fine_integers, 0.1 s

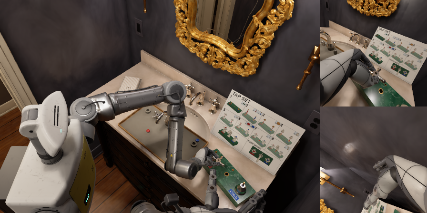R 583 -146 688, 50 85 -13, 86 -51 -3, 104, tips 9 -10 133, 25 112 135, 7 113 135, -11 113 131. L 674 231 157, 78 2 -63, 2 -100 0, 7, tips 16 -35 134, 17 -67 135, 7 -48 68, -11 -47 60. Base. Camera 402 -435 1288, -1 67 -74, 100 0 -1
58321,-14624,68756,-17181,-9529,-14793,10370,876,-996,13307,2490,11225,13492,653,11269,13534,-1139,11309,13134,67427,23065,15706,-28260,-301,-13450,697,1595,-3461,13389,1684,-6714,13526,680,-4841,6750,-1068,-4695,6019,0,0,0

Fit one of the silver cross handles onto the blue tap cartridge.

58306,-14622,68763,-17180,-9549,-14791,10370,876,-993,13308,2491,11221,13493,655,11266,13535,-1140,11305,13136,71192,19680,17358,-28589,1089,-13633,0,1698,-5165,12865,1945,-5046,12942,676,-4842,6793,-1066,-4626,6052,-1,2,-1
